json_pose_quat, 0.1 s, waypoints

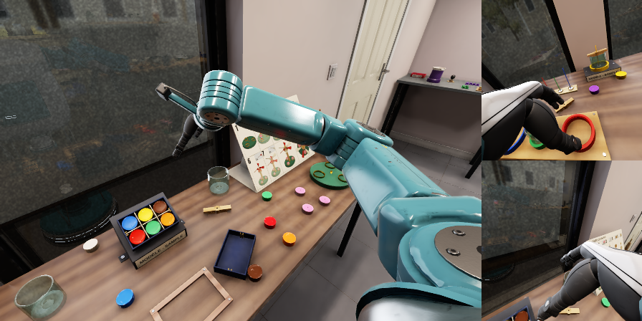R 565 -301 1159, 48 32 -81, 58 -81 2, 96, tips 15 -9 124, 21 100 126, 4 103 126. L 351 425 954, 24 -26 -94, -90 -41 -11, 73, tips 15 -3 124, 21 -91 126, 4 -91 125. Base. Head -44 33. Camera 120 -62 1419, 60 -58 -55, -69 -72 0
{"right": {"position": [0.565, -0.301, 1.159], "rotation": [0.081, -0.906, -0.294, -0.293], "gripper": 0.096, "thumb": [0.015, -0.009, 0.124], "index": [0.021, 0.100, 0.126], "middle": [0.004, 0.103, 0.126]}, "left": {"position": [0.351, 0.425, 0.954], "rotation": [0.047, 0.822, -0.540, 0.174], "gripper": 0.073, "thumb": [0.015, -0.003, 0.124], "index": [0.021, -0.091, 0.126], "middle": [0.004, -0.091, 0.125]}, "base": [0.000, 0.000, 0.000], "head": [-0.766, 0.577]}

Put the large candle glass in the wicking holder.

{"right": {"position": [0.585, -0.333, 1.122], "rotation": [0.047, -0.924, -0.266, -0.271], "thumb": [0.015, -0.008, 0.125], "index": [0.021, 0.102, 0.126]}, "left": {"position": [0.351, 0.425, 0.953], "rotation": [0.048, 0.820, -0.543, 0.173], "gripper": 0.074, "thumb": [0.015, -0.002, 0.124], "index": [0.021, -0.089, 0.126]}, "base": [0.000, 0.001, 0.000], "head": [-0.764, 0.577]}
